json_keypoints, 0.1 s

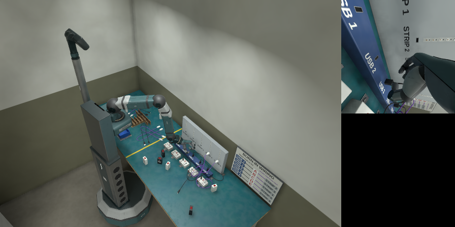R 424 -481 70, -7 -68 -73, 98 -19 8, 19, tips 17 23 106, 17 71 107, 6 43 75. Base. Camera -666 -1263 1617, 55 52 -65, 69 -72 1
{"arm": {"points": [432.9, -399.0, 157.7, 405.1, -477.2, 68.9, 442.8, -484.5, 71.8], "thumb": [16.8, 23.4, 106.3], "index": [16.9, 70.6, 107.5], "middle": [6.0, 43.3, 74.7]}, "base": [0.0, 0.0, 0.000]}

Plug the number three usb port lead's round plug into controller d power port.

{"arm": {"points": [433.1, -398.9, 186.5, 404.6, -477.0, 97.8, 442.7, -484.4, 100.7], "thumb": [16.1, 23.4, 106.3], "index": [17.3, 71.3, 107.5], "middle": [6.0, 43.6, 74.3]}, "base": [0.1, 0.0, 0.000]}
